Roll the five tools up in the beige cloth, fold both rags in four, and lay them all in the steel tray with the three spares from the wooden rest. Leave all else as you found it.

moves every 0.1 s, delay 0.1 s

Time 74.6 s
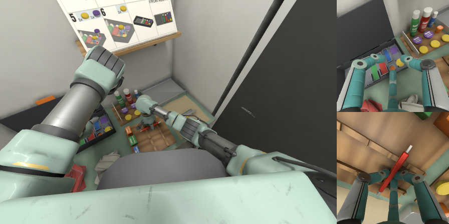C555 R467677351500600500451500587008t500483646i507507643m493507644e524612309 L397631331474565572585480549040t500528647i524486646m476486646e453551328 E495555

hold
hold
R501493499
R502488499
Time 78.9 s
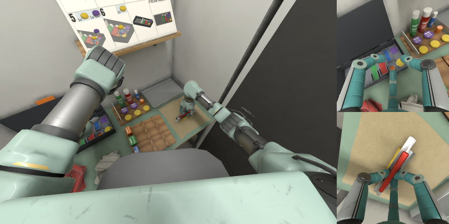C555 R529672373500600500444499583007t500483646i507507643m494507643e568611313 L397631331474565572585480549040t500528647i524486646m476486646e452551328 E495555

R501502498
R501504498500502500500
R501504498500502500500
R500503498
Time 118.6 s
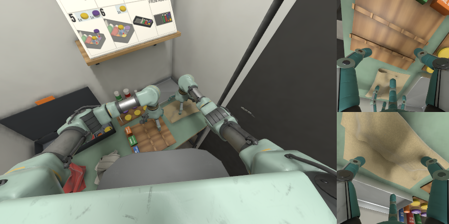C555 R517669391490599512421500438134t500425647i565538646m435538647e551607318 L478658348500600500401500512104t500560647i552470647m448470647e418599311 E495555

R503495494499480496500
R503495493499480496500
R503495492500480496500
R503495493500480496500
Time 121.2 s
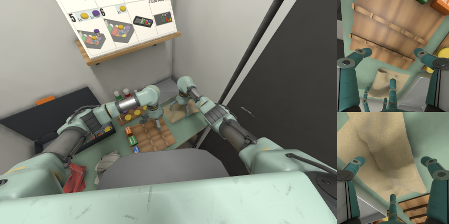C555 R522675385500600500452500412134t500425647i565538646m435538647e549606319 L478658348500600500401500512104t500560647i552470647m448470647e418599311 E495555

R500508498
R500508498
R500508498500500500500
R500508498
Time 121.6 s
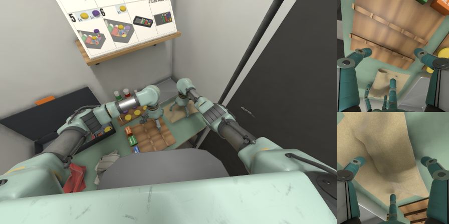C555 R522678385500600500452500412134t500425647i565538646m435538647e547605320 L478658348500600500401500512104t500560647i552470647m448470647e418599311 E495555

hold
R501502497
hold
hold
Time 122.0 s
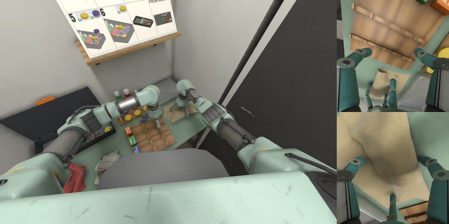C555 R522680385500600500452500412134t500425647i565538646m435538647e547605320 L478658348500600500401500512104t500560647i552470647m448470647e418599311 E495555

hold
hold
R501497497
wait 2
R500498497
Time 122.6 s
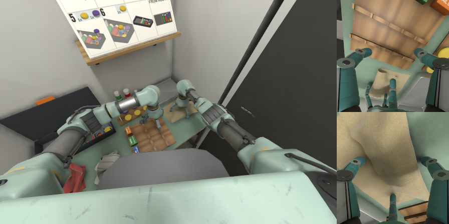C555 R522680384500600500452500412134t500425647i565538646m435538647e547605320 L478658348500600500401500512104t500560647i552470647m448470647e418599311 E495555

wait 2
R501497497t500504500i495497500m504497500
R501497496
R502498495i495497500
R502498495t500502500i495497500m503498500
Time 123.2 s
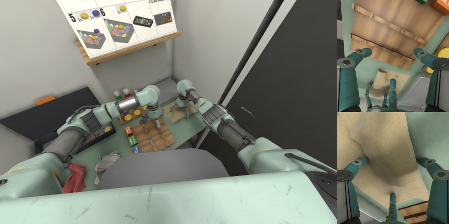C555 R522680384500600500452500412125t500429647i561535646m439535647e547605320 L478658348500600500401500512104t500560647i552470647m448470647e418599311 E495555

R502498495t500502500i495497500m503498500
R502497495t500502500i495497500m504498500
R502498495t500503500i495497500m504498500
R502498495t500503500i495497500m504498500
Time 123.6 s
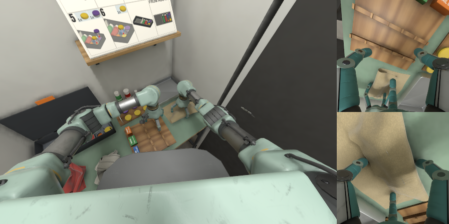C555 R523680383500600500452500412117t500431647i555532646m442533647e549607319 L478658348500600500401500512104t500560647i552470647m448470647e418599311 E495555

R502498495t500504500i495497500m504498500
R502498495t500504500i495497500m504498500
R502498495t500504500i495497500m504498500
Rt500504500i495497500m504498500
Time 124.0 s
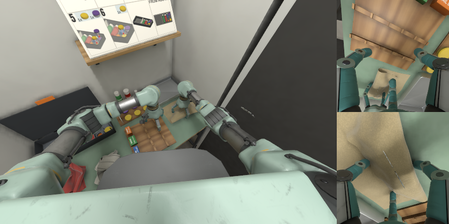C555 R523680382500600500452500412105t500436647i549528646m447531647e550608318 L478658348500600500401500512104t500560647i552470647m448470647e418599311 E495555

R502498496t500504500i495497500m504498500
R502498496t500504500i495497500m504498500
R502498495t500504500i495497500m504497500
R502498495t500504500i496497500m504497500
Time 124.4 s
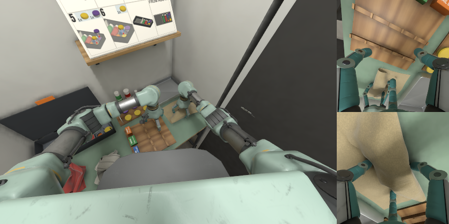C555 R524680382500600500452500412095t500440647i544526646m451529647e551609317 L478658348500600500401500512104t500560647i552470647m448470647e418599311 E495555

Rt500504500i496497500m504497500
Rt500504500i496497500m504498500
Rt500505500i496498500m504498500
Ri496498500m504498500
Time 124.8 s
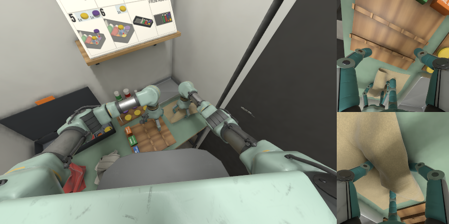C555 R524680381500600500452500412087t500444647i540523646m454526647e552609316 L478658348500600500401500512104t500560647i552470647m448470647e418599311 E495555

Rt500505500i496498500m504498500
Rt500504500i496498500m504498500
Rt500505500i496498500m504498500
Rt500505500i495498500m505498500
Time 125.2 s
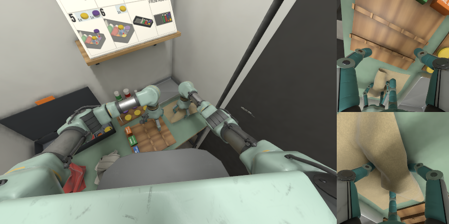C555 R524680381500600500452500412080t500449647i538522647m457524647e552609316 L478658348500600500401500512104t500560647i552470647m448470647e418599311 E495555

Rt500505500
Rt500505500m505498500
Rt500505500i499500500m505498500
Rt500505500
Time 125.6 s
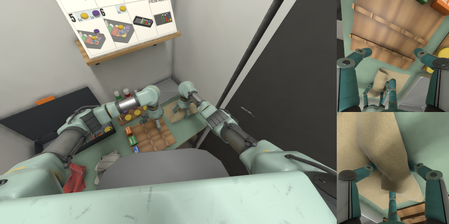C555 R524680381500600500452500412075t500453647i538522647m460522647e552609317 L478658348500600500401500512104t500560647i552470647m448470647e418599311 E495555

Rt500505500m505498500
Rt500505500m505498500
Rt500506500i499500500m505498500
Rt500506500m505498500
Rt500506499i500499499m506498499
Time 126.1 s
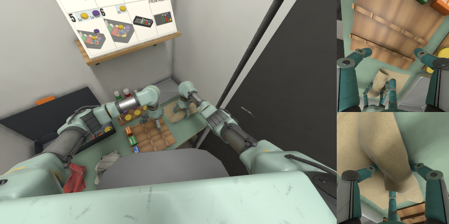C555 R524680381500600500452500412070t500458647i539523647m463520647e552609316 L478658348500600500401500512104t500560647i552470647m448470647e418599311 E495555

Rt500506499
Rt500506499i500499499m506498499
Rt500505500m505498500
Rt500505500i499500500
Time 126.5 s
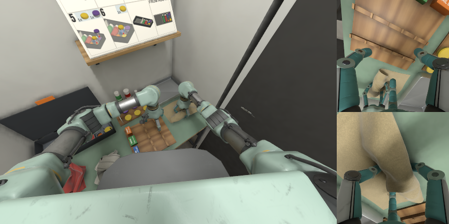C555 R524680381500600500452500412064t500464647i541524646m468518646e552609316 L478658348500600500401500512104t500560647i552470647m448470647e418599311 E495555

Rt500505500i499500500m505498500
Rt500506500i499500500m505498500
Rt500506500i500499500m505498500
Rt500506500i500499500m505498500
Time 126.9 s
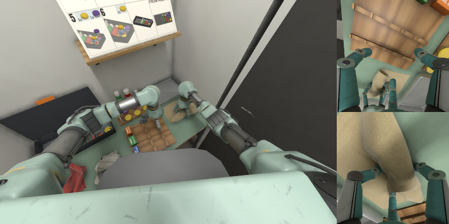C555 R524680381500600500452500412061t500468647i543525647m470516647e552609316 L478658348500600500401500512104t500560647i552470647m448470647e418599311 E495555

Rt500507499m505498500
Rt500507499i500499500m506498500
Rt500507499i500499500m506498499
Rt500506499i500499500m506498499
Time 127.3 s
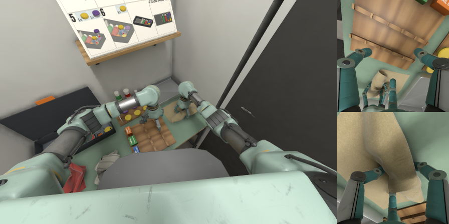C555 R524680381500600500452500412056t500473647i545526647m474514647e552609316 L478658348500600500401500512104t500560647i552470647m448470647e418599311 E495555

Rt500506500i499500500m506497500
Rt500506500i499500500m505498500
Rt500506500i499500500m505498500
Rt500507499i500499500m507497499
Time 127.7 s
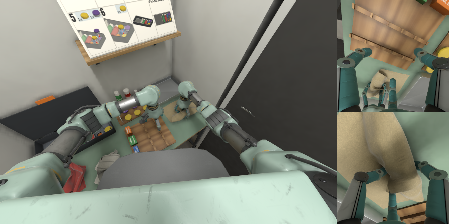C555 R524680381500600500452500412051t500479647i547527647m478512647e552609316 L478658348500600500401500512104t500560647i552470647m448470647e418599311 E495555

Rt500507499i500499500
Rt500507499i500499500m506497499
Rt500507499i499500500m506497499
Rt500507499i499500500
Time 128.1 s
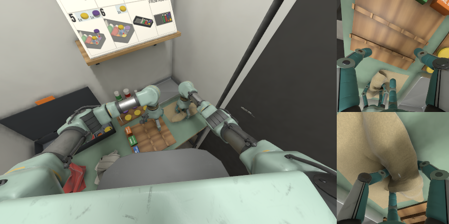C555 R524680381500600500452500412045t500484647i550529647m483509647e552609317 L478658348500600500401500512104t500560647i552470647m448470647e418599311 E495555

Rt500507499i499500500m505498500
Rt500507499i500499500m505498500
Rt500502499m505497500
Ri499499500m506497499
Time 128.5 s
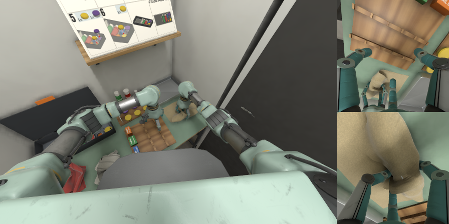C555 R524680381500600500452500412041t500489648i552530646m487508647e552609316 L478658348500600500401500512104t500560647i552470647m448470647e418599311 E495555

Ri499499500m506497499
Rm506497499
Rm506497499
Rm506497499
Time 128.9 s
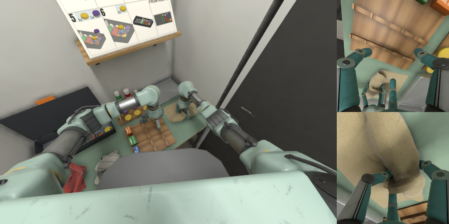C555 R524680381500600500452500412039t500489647i552530646m490505647e552609317 L478658348500600500401500512104t500560647i552470647m448470647e418599311 E495555

Rm507497499
hold
Rt500503499i495497501m506498497
Rt500513493i480488499m519491487
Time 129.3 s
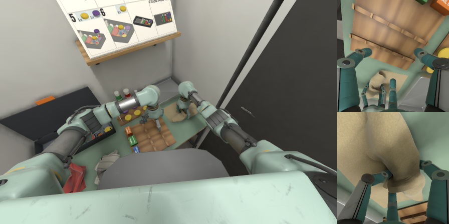C555 R524680381500600500452500412037t500489647i553530646m493502648e552609317 L478658348500600500401500512104t500560647i552470647m448470647e418599311 E495555

Rt500523486i465480494m529485475
Rt500526482i459476490m533483469
Rt500523485i463479492m531484473
Rt500521487i469482493m529485476
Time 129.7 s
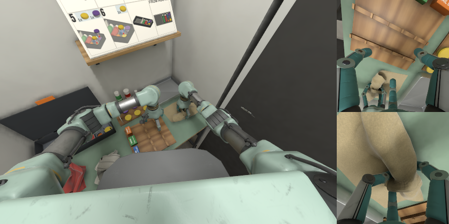C555 R524679381500600500452500412028t500492645i546527646m495501646e552609317 L478658348500600500401500512104t500560647i552470647m448470647e418599311 E495555

Rt500521487i469482493m530484475
Rt500522486i469481492m531483474
Rt500523485i468481491m531483472
Rt500524485i467480490m532482471
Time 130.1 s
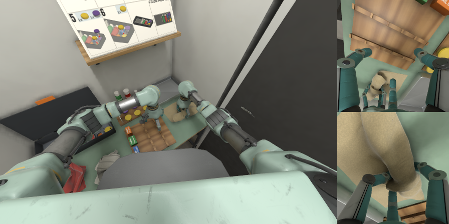C555 R524679381500600500452500412026t500493645i544526647m495502646e552609317 L478658348500600500401500512104t500560647i552470647m448470647e418599311 E495555

Rt500524484i465480490m533482470
Ri465480489
Rt500524484m534481469
hold
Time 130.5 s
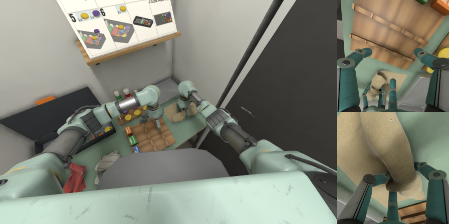C555 R524679381500600500452500412025t500494645i544526647m495503646e552609317 L478658348500600500401500512104t500560647i552470647m448470647e418599311 E495555

hold
hold
R501501495t500523484m533481470
R502500494500499500500t500511492i470482493m520489483
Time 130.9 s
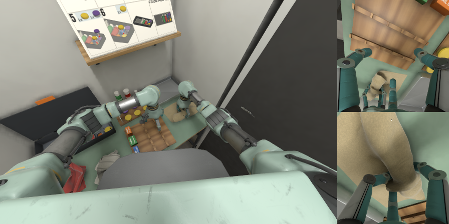C555 R524679381500600500452500412025t500494645i544526647m495503647e552609317 L478658348500600500401500512104t500560647i552470647m448470647e418599311 E495555

R503500493t500489500i478487498m495503497
R503499493500498500500t500477502i483491500m479513500
R505499491t500478502i483491500m476516501
R505499490t500478501i483491498m478518501
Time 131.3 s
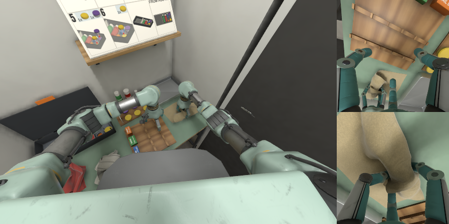C555 R525679380501600499453500412033t500484645i540523647m489502645e553610316 L478658348500600500401500512104t500560647i552470647m448470647e418599311 E495555

R507498489t500485499i485491497m485513499
R507498488i486491497m491509499
R507498488t500505499i491495497m507499499
R507499487500499500500t500520497i483490493m524488495
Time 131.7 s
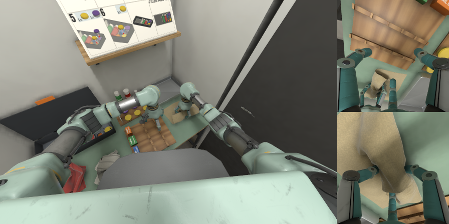C555 R526679377500600500454500411060t500461646i530518647m464519646e556613313 L478658348500600500401500512104t500560647i552470647m448470647e418599311 E495555

R508499487t500530491i473484485m536481486
R507500487t500532488i465479480m538481481
R508500487t500524490i466479481m527490486
R508503486t500513496i473481487m511500498
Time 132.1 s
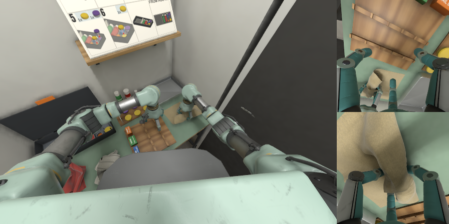C555 R528678374500600501455501411033t500477643i531521647m486502639e560615311 L478658348500600500401500512104t500560647i552470647m448470647e418599311 E495555

R507504487t500501502i491492497m498506506
R507500489500499501500t500495505i504500504m492509509
R508500488t500490506i510504506m487512510
R508500487t500494505i505501504m491508508
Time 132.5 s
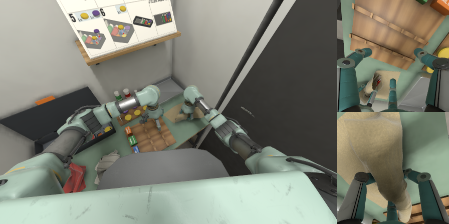C555 R531679371500600500455500411012t500486642i515511642m491502639e564618308 L478658348500600500401500512104t500560647i552470647m448470647e418599311 E495555

R507500487t500499503i501499502m496504505
R507498488t500502501
R507499488
R506499488500499500500t500496500i499500500m497503500
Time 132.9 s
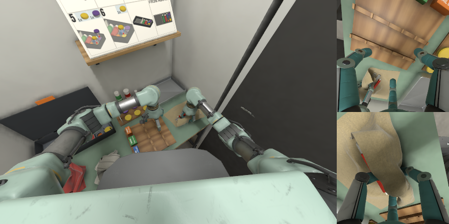C555 R533679367500600500455500411025t500481647i521512647m483509647e567620305 L478658348500600500401500512104t500560647i552470647m448470647e418599311 E495555

R506499489t500485500i508505500m488508500
R507499488t500483500i509506500m486510500
R507499488t500486500i507504500m486510500
R507499488t500497500m490508500
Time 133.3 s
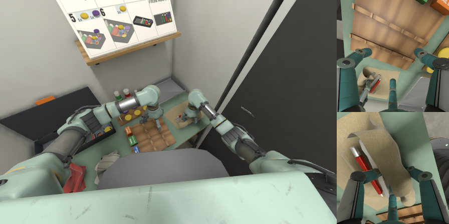C555 R535679363500600500456500410042t500469647i525515647m476513646e571621302 L478658348500600500401500512104t500560647i552470647m448470647e418599311 E495555

R507499489t500503500i500500499
R507499489t500503499i495497498m499501499
Rt500512496i483490493m516491495
Rt500521492i473484487m529483489
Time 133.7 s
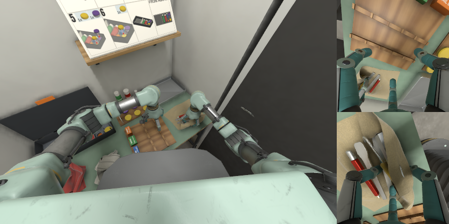C555 R538679360500600500456500410054t500465647i528517647m466519646e574622299 L478658348500600500401500512104t500560647i552470647m448470647e418599311 E495555

R501498497t500524490i471483483m533482485
Rt500493503i512507504m495504504
R500498498500499500500t500486505i516509505m487512507
Rt500483506i518509505m483518509
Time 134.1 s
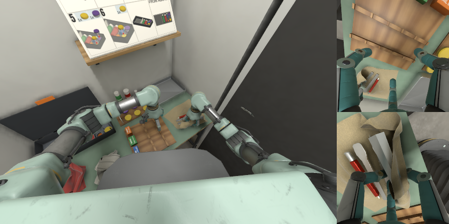C555 R538679359500600500456500410020t500480642i516510642m484502639e575623298 L478658348500600500401500512104t500560647i552470647m448470647e418599311 E495555

Rt500493502i510505503m490510504
Ri505502501m496504501
Ri501500500
Rt500501500i499499500m499501501
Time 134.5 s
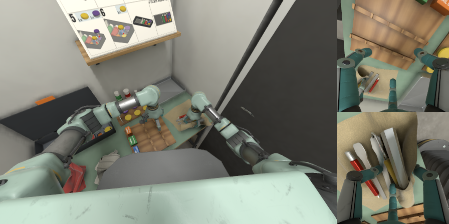C556 R538679355500600500458500409054t500466647i533519648m471517647e575622295 L478658344500600500401500510104t500560647i552470647m448470647e418599306 E495555

R499499499t500502500i497498500
Ri496497499
Ri495497499
Ri495497499m500501500
Ri495497499
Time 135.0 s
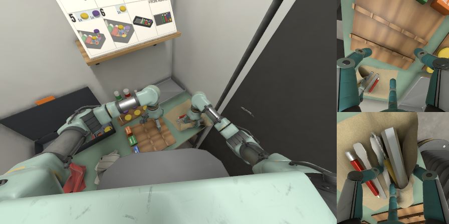C556 R538679355499600500458500409051t500468647i531518647m471517647e575622295 L478658344500600500401500510104t500560647i552470647m448470647e418599306 E495555

hold
Ri496498499
Ri497498499m501500500
hold
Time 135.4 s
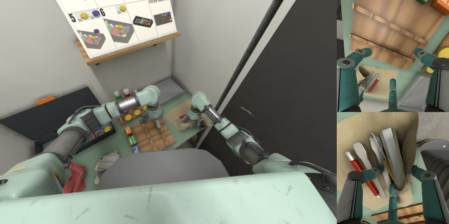C556 R538679355499600500458500409049t500468647i528516647m471517647e575622295 L478658344500600500401500510104t500560647i552470647m448470647e418599306 E495555

hold
Rt500500499i499499499
hold
Rm501500500
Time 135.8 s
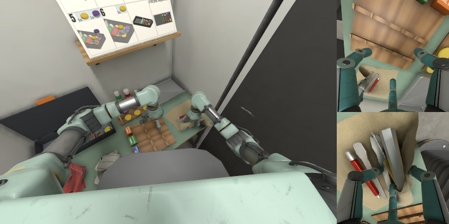C556 R538679355500600500458500409047t500468647i526515646m472516647e575622295 L478658344500600500401500510104t500560647i552470647m448470647e418599306 E495555

hold
Rt500500501i500499500 L500499499t500493500i497502500m504502500
Ri501500500 L503500502502500499500t500485500i490506500m511506500
L506502506503500499500
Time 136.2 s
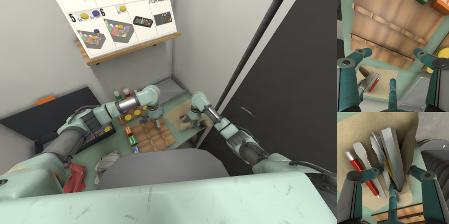C556 R538679355499600500458500409047t500468647i527515646m472516647e575622295 L478658344500600500401500510096t500554647i549472647m451472647e418599306 E495555

L508503508504500498500t500492500i490506500m511506500
L509504510505499498500i490506500m510506500
L509505510505499498500t500495500i490506500m510506500
L509505510506499498500t500489500i489506500m510506500
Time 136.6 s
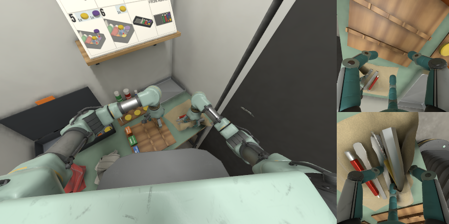C556 R538679355500600500458500409048t500468647i528516646m472516647e575622295 L480659347502600504401502510074t500546647i538478647m462478647e420600306 E495555

L509504510506500498500t500488500i489506500m510506500
Ri500500501 L509504510505500498500t500488500i489506500m510506500
Rt500500499 L509504510505500498500t500487500i489507500m510506500
L509504510505499498500t500488500i489507500m510506500
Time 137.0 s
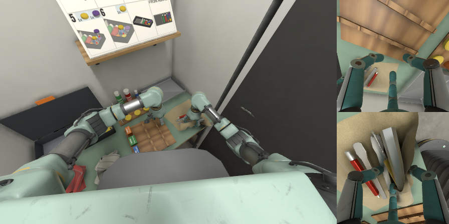C556 R538679355500600500458500409048t500468647i529516647m472516647e575622295 L484662351504599511401503510042t500530647i525486647m475486647e423603305 E495555

Ri499500500m501499500 L509504510506499497500t500487500i488507500m511506500
L509505510506499497500t500489500i494503499m507504500
Rt500500501 L509505510505500498500t500494500i495503499m505503500
Ri498499499 L509505510505500498500t500498499i496502498m503502499
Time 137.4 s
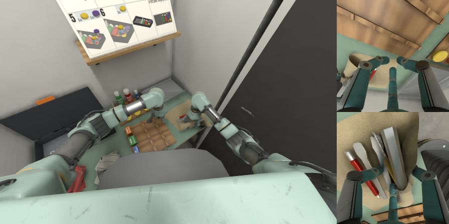C556 R538679355499600500458500409048t500468646i529517647m473516647e575622295 L487663355507598517401505509018t500516647i515492647m485491647e426605304 E495555

L509504510505500498500t500493496i489506495m510506495
L509504510506499498500t500497499i497501499m503502499
L510504510506499498500t500493498i494504497m508504496
Rm500499500 L509505510505499498500t500491496i491505494m510506494
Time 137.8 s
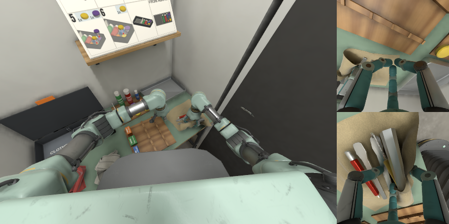C556 R538679355500600500458500409047t500469647i527516647m473516647e575622295 L490665359509597522401507509006t500512645i508495644m490494644e428606304 E495555

Rt500499500 L509505510505500498500t500503501i504498502m496498502
L509505510505500497500t500506503
L510504510506500497500m494496504
L509504510506499498500
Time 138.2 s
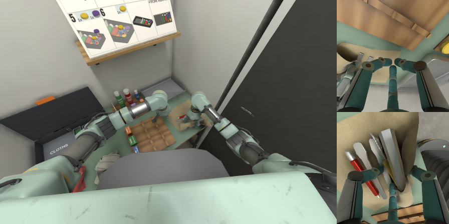C556 R538679355500600500458500409047t500468647i527516647m473515647e575622295 L493667363511595528401509509012t500514646i511494646m488493646e431607303 E495555

L509504510505499498500
Rm500500499 L509504510505499498500i501499501
L509504510505499498500
Rm500501500 L509504510506500498500
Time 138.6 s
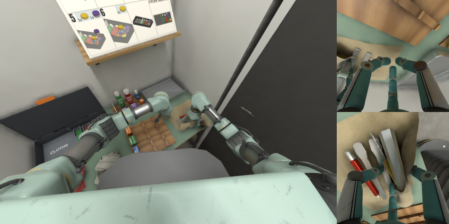C556 R538679355500600500458500409047t500468647i527516647m473515646e575622295 L496669367513594533401511509014t500515647i513493646m487493647e433608303 E495555

Rt500499500 L509505510506500498500
L509505509505500497500
L507507507
Ri499499500 L504509504
